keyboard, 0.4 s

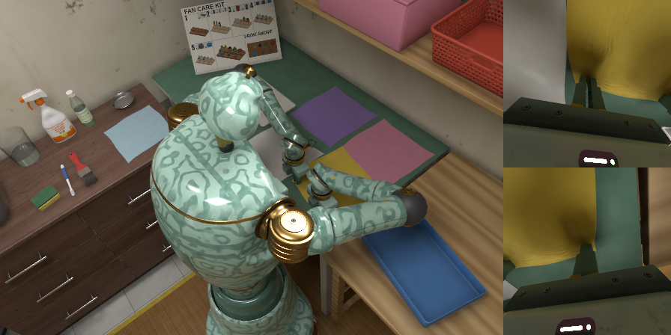R 68 1224 723, 1 100 -1, 47 -1 -88, 0. L -9 1224 869, 0 100 0, 48 -1 -88, 6. Base. Camera 1237, -11 79 61, 99 14 0

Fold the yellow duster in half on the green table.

L> s1 x5
